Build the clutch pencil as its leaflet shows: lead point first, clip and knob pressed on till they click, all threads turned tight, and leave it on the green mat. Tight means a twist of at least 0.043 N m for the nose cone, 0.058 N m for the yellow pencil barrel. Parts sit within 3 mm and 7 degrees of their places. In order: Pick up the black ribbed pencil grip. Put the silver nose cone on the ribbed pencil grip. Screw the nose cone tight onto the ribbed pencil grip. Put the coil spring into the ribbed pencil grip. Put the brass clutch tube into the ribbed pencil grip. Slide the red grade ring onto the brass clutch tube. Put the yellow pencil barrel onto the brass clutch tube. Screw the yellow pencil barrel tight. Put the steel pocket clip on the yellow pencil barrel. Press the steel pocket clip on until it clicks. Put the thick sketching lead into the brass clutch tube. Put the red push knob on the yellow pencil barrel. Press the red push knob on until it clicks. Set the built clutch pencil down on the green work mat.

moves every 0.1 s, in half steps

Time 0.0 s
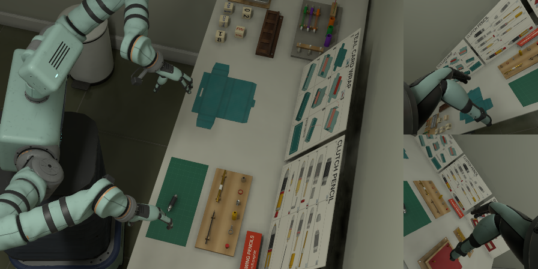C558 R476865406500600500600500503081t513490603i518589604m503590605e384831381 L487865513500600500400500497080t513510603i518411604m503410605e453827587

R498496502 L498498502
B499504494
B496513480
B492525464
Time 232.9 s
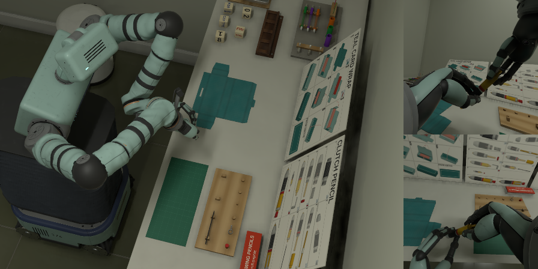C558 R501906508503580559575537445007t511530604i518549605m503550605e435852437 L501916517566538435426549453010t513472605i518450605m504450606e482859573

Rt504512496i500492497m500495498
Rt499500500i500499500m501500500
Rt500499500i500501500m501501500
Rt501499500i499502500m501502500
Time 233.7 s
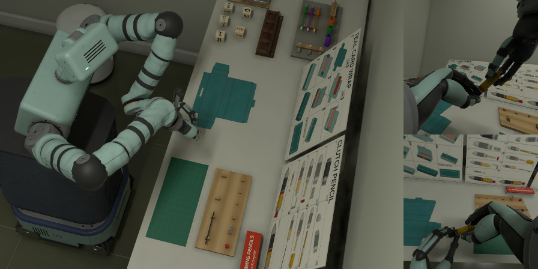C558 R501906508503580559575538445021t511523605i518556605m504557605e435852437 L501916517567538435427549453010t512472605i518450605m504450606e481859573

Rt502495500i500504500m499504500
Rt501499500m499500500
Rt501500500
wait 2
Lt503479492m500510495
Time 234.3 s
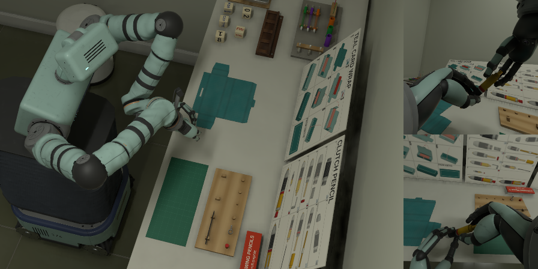C558 R501906508503580559575538445026t512520605i518558605m503558605e435852437 L501916517567538435427549453010t512472605i518450605m504450606e481859573

hold
hold
Lt503475489i499514494m500511494
Lt503474489
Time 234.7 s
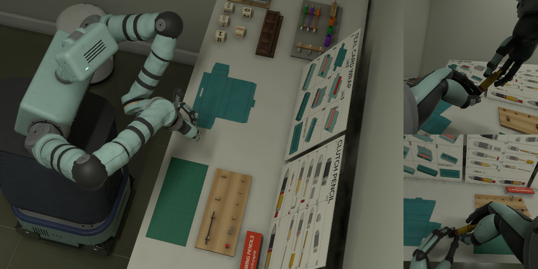C558 R501906508503580559575538445026t512520605i518558605m503558605e435852437 L501916517567538435427549453010t513473605i518450605m504450605e481859573

Li498515494m500511494
hold
hold
hold
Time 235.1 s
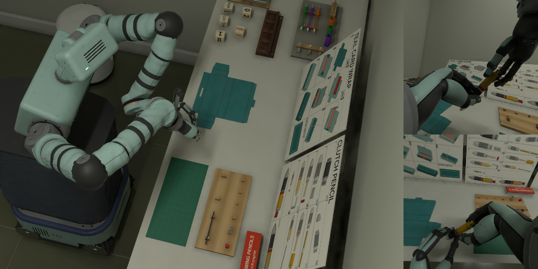C558 R501906508503580559575538445026t512520605i518558605m503558605e435852437 L501916517567538435427549453009t513473605i516450605m503451604e481859573

hold
hold
hold
R504500500504482498500t500506500i500495500m500494500
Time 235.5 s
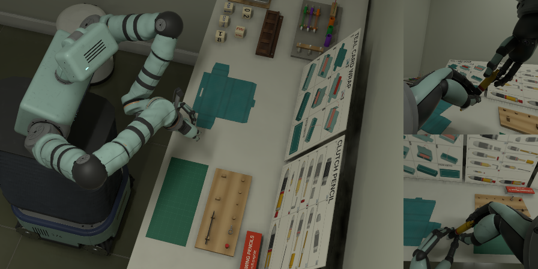C558 R501906508502580560576538447025t512520605i518558605m503558605e435852437 L501916517567537435427549453009t513473605i516450605m503451604e481859573

R508502499506468499500 Lt501474488
R506502499504476498500t500506500i500494500m500494500
Rt500506500i500494500m500494500
Rt500505500i500494500m500494500
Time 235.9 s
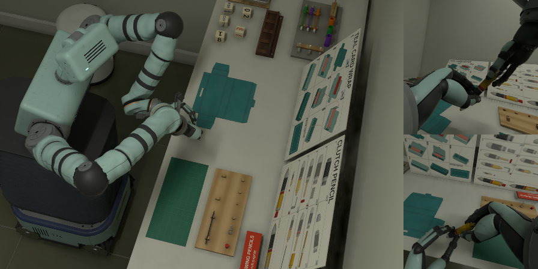C558 R502907507494579562583538459013t512526605i518552606m503551606e436856434 L501916517567538436427549453009t513472605i516450605m503451604e481859573

Rt500501500i500499500m500494500
R498496502m500494499
Rt500503499i500498499
Rt501509498i500493498m500499499
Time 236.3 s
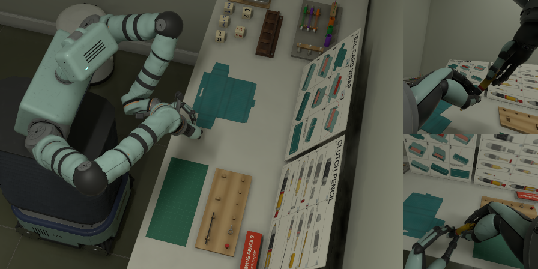C558 R502907508494579562583538459009t512526605i518551606m503545605e435856434 L501916517567538435427549453009t513472605i516450605m503451604e481859573

Lt500474489m501510496
Rt501506499i500495499
Rt500501500i500499500
Rt500498500i500501500
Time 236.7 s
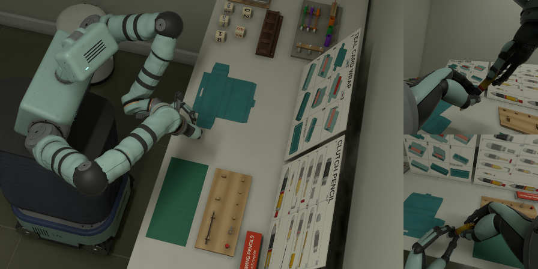C558 R502907508494579562583538459009t512527605i518551606m503546605e435856434 L501916517567538435427549453009t513472605i516450605m504451605e481859573

Rt500498500i499502500m500501500
Rt500497500i499503500m500502501
Rt500497500i500503500m500503501
Rt500495500i500506500m500508500
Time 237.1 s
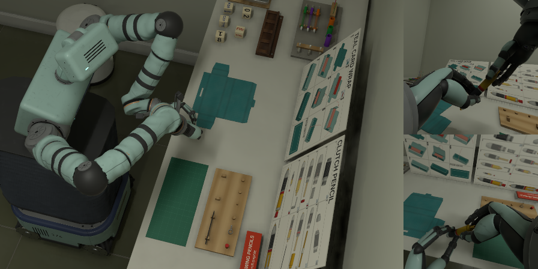C558 R502907508494579562583538459016t512523605i518554606m503548606e435856434 L501916517567538435427549453009t512472605i516450605m504451605e481859573

Rt501496499i500504499m500509499
Rt501498499i500502499
Rt501501499
hold
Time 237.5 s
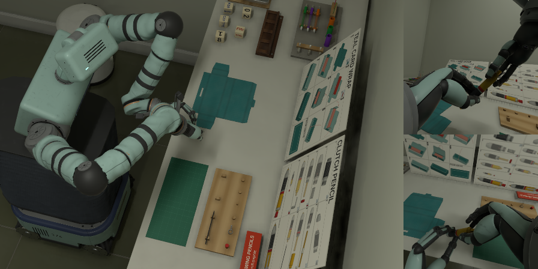C558 R502907508494579562583538459023t513521604i518557605m503556605e435856434 L501916517567538435427549453009t511473605i516450605m504450605e481859573

hold
hold
hold
R492498503504520500500t500505500i500496500m501496500
R486498502506538499500
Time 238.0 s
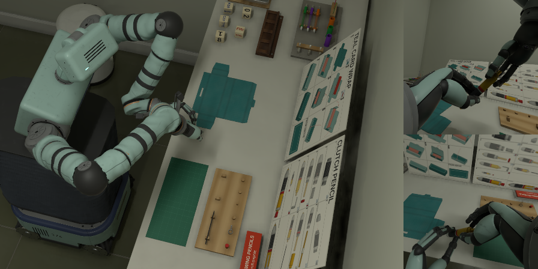C558 R502907508498578563580539454021t513522604i518556605m503556605e435856434 L501916517567538435427549453009t511473605i516450605m504450605e481859573

R488496503504528498500i500496500m500496500
Rt500504500i500496500m500496500
R498498502500502500500t500504500i500496500m500496500
Rt500504500i500496500m500496500
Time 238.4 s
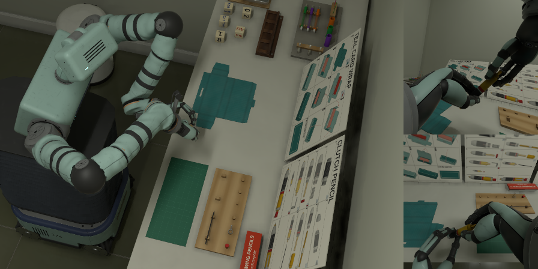C558 R501907508507576564574540445012t513527605i518551605m504551605e434854435 L501916517567538435427549453009t511473605i516450605m504450605e481859573

Rt500499500i500495500m500501500
Rt500503499i500499500m500499500
Rt500508497i500497498m500498499
Rt500508498i500499499m500498499
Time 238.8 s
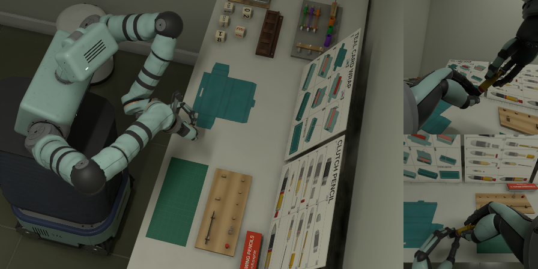C558 R501907508507576564574540445010t513527604i518550605m503550605e434854435 L501916517567538435427549453009t511473605i516450605m504450606e481859573

Rt500504499i500499499m500499499
Rt500500501i500499500m500499500
Rt500498500i500500501m500501500
Rt500497500i500501500
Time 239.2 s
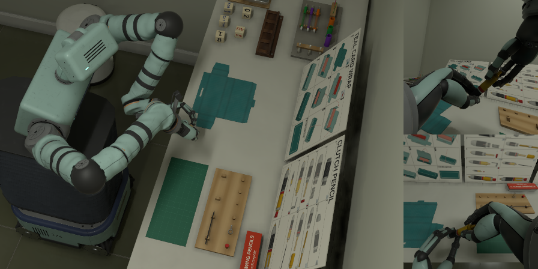C558 R501907508507576564574540445011t513527605i518550605m503551605e434854435 L501916517567538435427549453010t511473605i516450605m504450606e481859573

Rt500497500i500502500m500503500
Rt500497500i500503500m500503500
Rt500496500i500506500m500505500
Rt500497500
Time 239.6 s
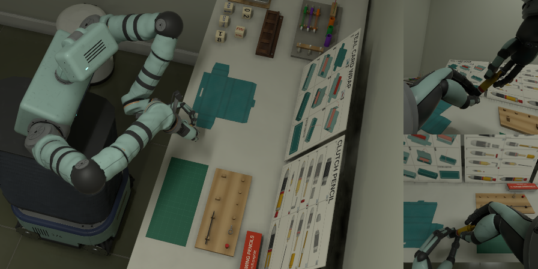C558 R501907508507576564574540445018t513523605i518554606m503554605e434854435 L501916517567538435427549453010t511473605i516450605m504450606e481859573

Lt504474489m500511494
hold
hold
hold
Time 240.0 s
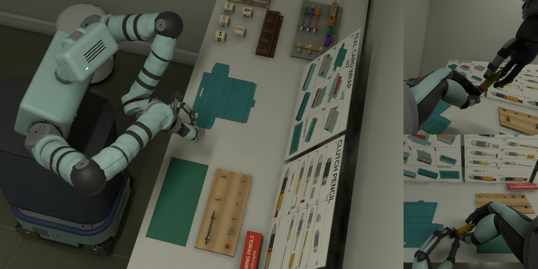C558 R501907508507576564574540445023t513522605i518557605m503557605e434854435 L501916517567538435427549453009t512473605i516450605m504451605e481859573

hold
hold
R498498500500496500500t500506500i500495500m500495500
R500500498500494500500
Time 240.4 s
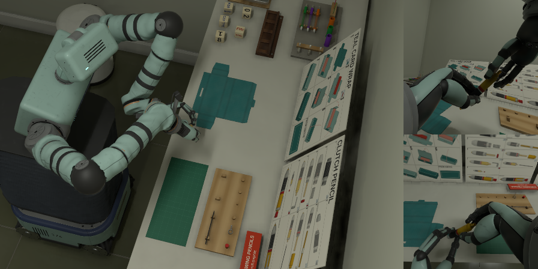C558 R501907508506576564574540446021t513522605i518556605m503556605e434855434 L501916517567538435427549453009t512473605i516450605m504451605e481859573

Rt500506500i500495500m500495500
R498498502t500506500i500494500m500495500
Rt500501500i500494500m500495500
Ri499499500m500495500
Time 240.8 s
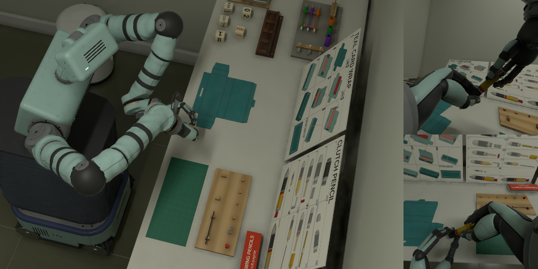C558 R501907507505576564575540447011t512527605i518551606m503550605e434855434 L501916517567538436427549453009t512473605i516450605m504451605e481859573

Rt500500499m500494500
Rm500494500
Rt501507498i500494498m500499499
Rt501510497i500492498
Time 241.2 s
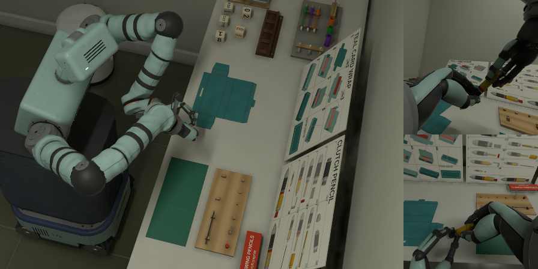C558 R501907507505576564575540447009t513526605i518550606m503546606e434855434 L501916517567538435427549453009t512473605i516450605m504451605e481859573

hold
Rt501514496i499491497m501498498
R498496502500500502500t501516495i499488496m501496498
R498496502499508508500
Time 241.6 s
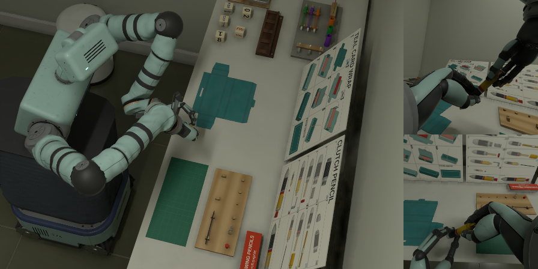C558 R501907507504576564574541447008t512528604i518550606m504547605e434855434 L501916517567538435427549453009t512473605i516450605m504451605e481859573

R498498502500518516500t502516495i499487495m500496498
R498498502501526522500t502515495
R498496502501530524500
R498496502501526522500
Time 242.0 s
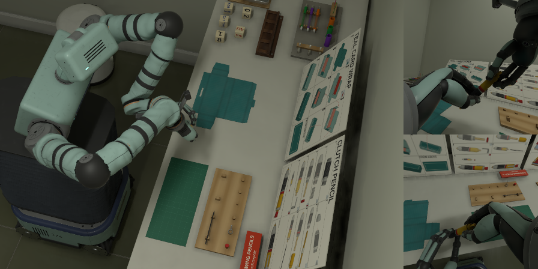C558 R501907507504577564554552434008t510528604i517549606m503547605e437853438 L501916517566538435427549453009t512473605i516450605m504451605e481859573

R498496504500520518500
R498496502501514510500t505516495i500489496m500495498
R498496502500506504500
Rt506517495i499488496
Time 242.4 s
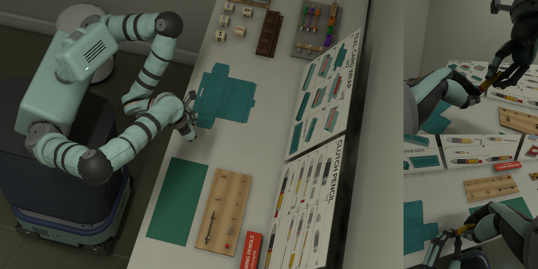C558 R501907508504577564545556430007t510529604i519549606m503547605e438852441 L501916517566538435427549453009t512473605i516450605m504451605e481859573

Rt507517494m501494497
Ri498487495
hold
Rt506519493i499485494m500494497
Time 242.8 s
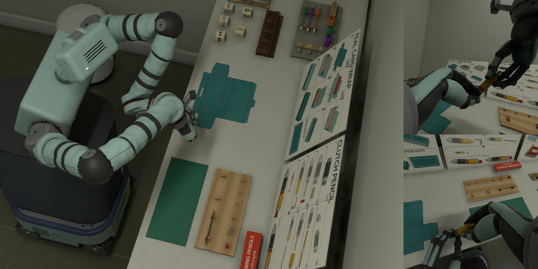C558 R501907508504577564545556430007t511529604i518550606m504547605e438852441 L501916517566538435427549453009t512473605i516450605m504451605e481859573

Rt507521492i499484494m500493497
hold
Ri498484493
Rt507524490i498482492
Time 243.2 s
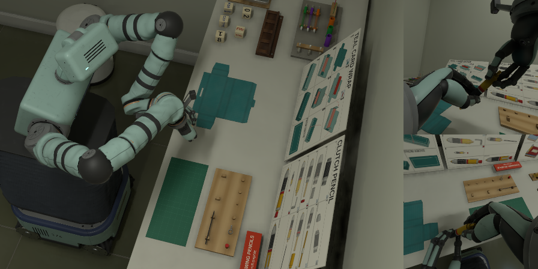C558 R501907508504577564545556430006t511529605i519549606m503546605e438852441 L501916517566538435427549453009t512473605i516450605m504451605e481859573

Rt508526488i498481491m501493496
Rt508527488i497481491
R500498502501508506500i494480490 Lt502474489i501515494m500510496
R500498502501514512500t506524489m500496498
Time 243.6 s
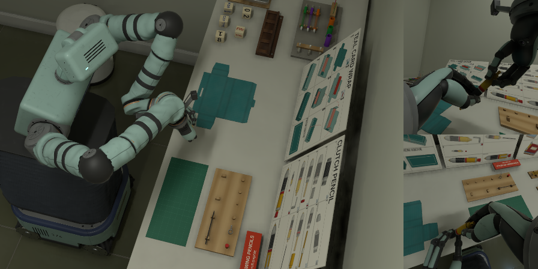C558 R501907507504577564540557429005t513530604i517551606m504543603e439852441 L501916517566538435427549453009t512472605i517450605m504450605e481859573

R498498502500516514500t505522490i501478491m500498499
R498496502500516514500t505518493i499481492m500499500
R498496502501510508500
R498498502500504502500t505520492i502480492
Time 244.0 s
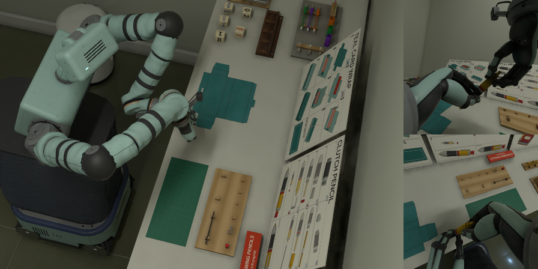C558 R501907507504577564529560426005t513530604i513551606m504543604e440851444 L501916517566538435427549453009t512472604i518450605m503450606e482859573

Rt504519493
Rt504521491i504479492
Rt505524489i503478490m500498499
Rt505525489i503477490
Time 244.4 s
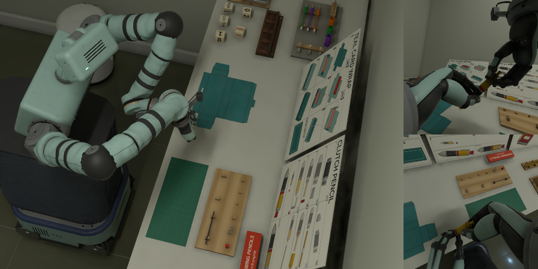C558 R501907507504577564529560426005t513530604i514551606m504543604e440851444 L501916517566538435427549453009t512472604i518450605m503450606e482859573

Ri503476489
Rt503521491i498478490m500498498
Rt505521490i497476488m500497498
Ri499476489
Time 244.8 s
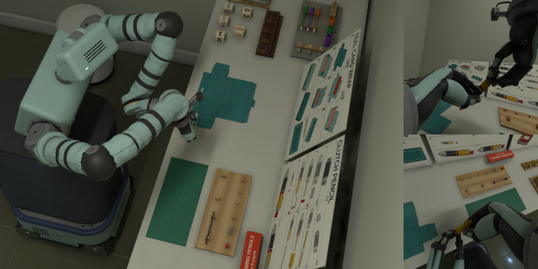C558 R501907507504577564529560426000t512533604i518551606m504540602e440851444 L501916517567537436427549453009t513472605i518449605m503451606e481859573

Rt505514495i500483493m500499500
Rt501505498i499494498m500501500
Rt500499500i499501500
Ri498501500m500502500
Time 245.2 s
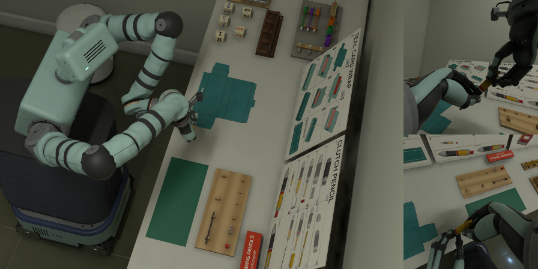C558 R501907507504577564529560426004t511531604i518553607m504541602e440851444 L501916517567537436427549453009t513472605i518450605m503451606e481859573

Rt500499500i499501500m500503501
Rt500498500i499501500m500504501
Rt501494500i500504499m500508501
Rt502487500i500509498m500514502
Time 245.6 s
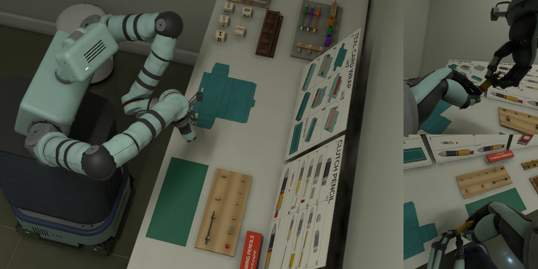C558 R501907507504577564529560426012t511527604i517556606m504547603e440851444 L501916517567537435427549453009t512472605i518450605m503451606e481859573

Rm500514502
Rt501493500i501504499m500511502
Ri501500500
hold
Rt500500501
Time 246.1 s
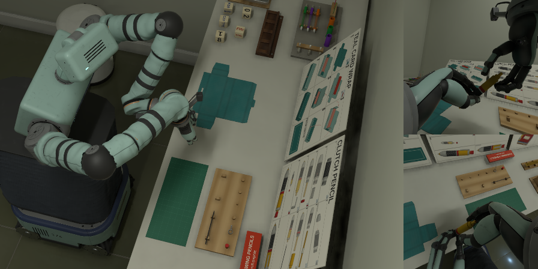C558 R501907507504577564529560426030t513518604i518561605m504560605e440851444 L501916517567538435427549453009t512472604i518450605m503450606e481859573

hold
Ri500499500
hold
hold
R498496502
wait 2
R498498502500494496500
R498498500501486490500
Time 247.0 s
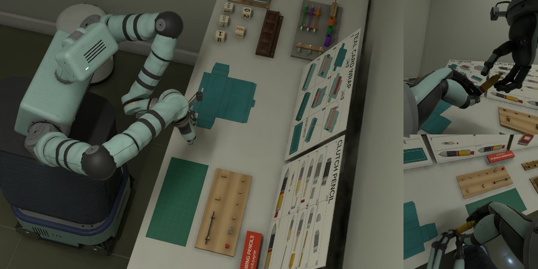C558 R501907508504577564531560426029t513518605i518560605m504560605e440852443 L501916517567538435427549453009t512472604i518450605m503450606e481859573

R500498500502476480500e490506481
R500498500503468474500
R498498498503464472500
R498500498504464470500
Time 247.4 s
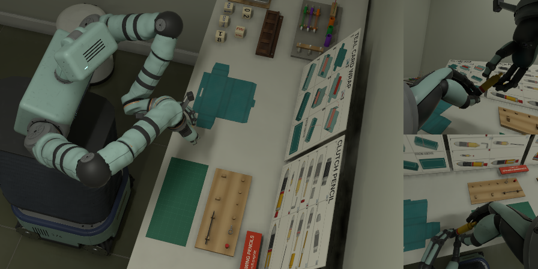C558 R501907507503575566553555435029t513518605i518560605m504560605e437854438 L501916517567537435427549453009t512472604i518450605m503450606e481858573

R500498498506466470500
R502498500506464470500 Lt502476490i499514494m500511494
R500498500504464470500
R500498500503468472500
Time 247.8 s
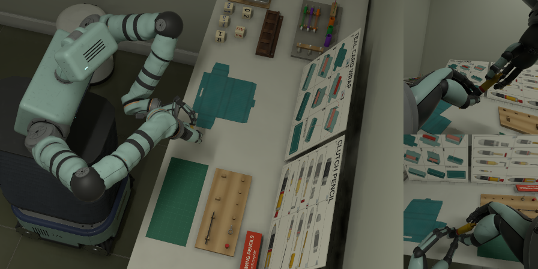C558 R502908507501572569579541456029t513518605i518560605m504560605e433859430 L501916517567538435427549453009t512472604i517450605m502450606e481858573

R500498500502474480500
R498498500502482486500 Li500515494m502509496
hold
hold
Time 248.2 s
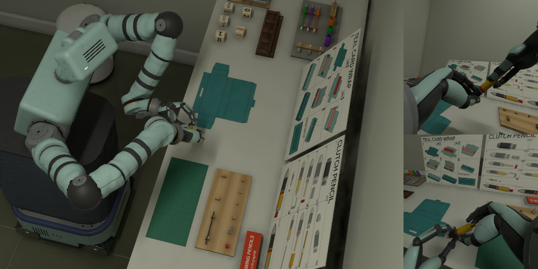C558 R502908506499571570591530471029t513518605i518560605m504560605e431862427 L501916517567538435427549453009t511472604i518450605m502450606e481858573

R498498504500500500500 Li499514494m501511494
hold
hold
hold
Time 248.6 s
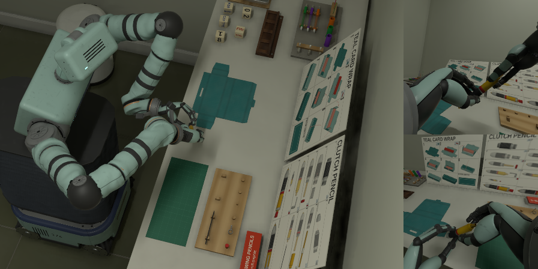C558 R502908507499571570591530471029t513518605i518560605m504560605e432862427 L501916517567538435427549453009t511472604i518450605m502450605e481858573

hold
R498496502504502500500t500506499i500496500m500496500 Lt503475490m502510495
R498498502506502499500
R498498502t500506500i500496500m500496500
